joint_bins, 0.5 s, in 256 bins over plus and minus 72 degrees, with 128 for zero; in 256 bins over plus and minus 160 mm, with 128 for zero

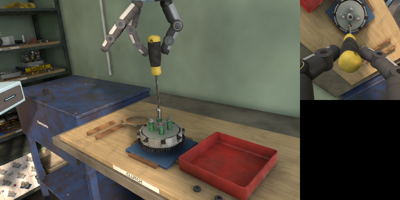R joints -20 21 -23 97 8 64 166, 696 26 307, 0 0 -100, -99 -16 0, 31, tips 0 -28 176, 30 124 157, 0 26 179, -30 125 157. Torso joints 498. Camera 723 -590 371, -7 94 -32, 100 5 -7

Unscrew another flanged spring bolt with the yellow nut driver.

131 128 132 128 126 128 107 21 128 138 123 128 120 135 128 113 121 128 120 134 128
